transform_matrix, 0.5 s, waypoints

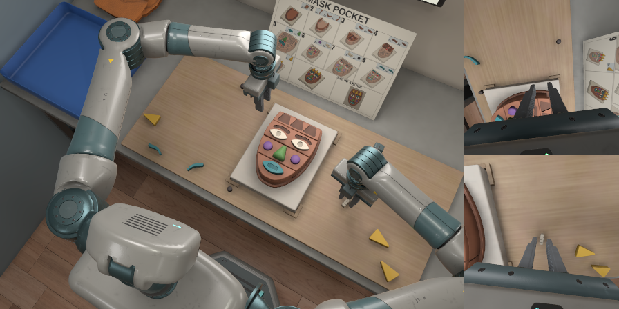R 506 -227 54, -1 0 -100, -24 -97 0, 25. L 632 118 130, -1 0 -100, 100 0 -1, 32. Base. Camera 66 -211 1264, 30 26 -92, 51 -86 -8
right matrix: 0.971 -0.238 -0.005 0.506 -0.238 -0.971 -0.001 -0.227 -0.005 0.002 -1.000 0.054; gripper: 0.025
left matrix: -0.001 1.000 -0.007 0.632 1.000 0.001 -0.004 0.118 -0.004 -0.007 -1.000 0.130; gripper: 0.032
base: 0.000 0.000 0.000

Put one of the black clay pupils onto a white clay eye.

right matrix: 0.971 -0.238 -0.005 0.506 -0.238 -0.971 0.000 -0.227 -0.005 0.002 -1.000 0.054
left matrix: -0.002 1.000 -0.001 0.710 1.000 0.002 0.001 0.241 0.001 -0.001 -1.000 0.055
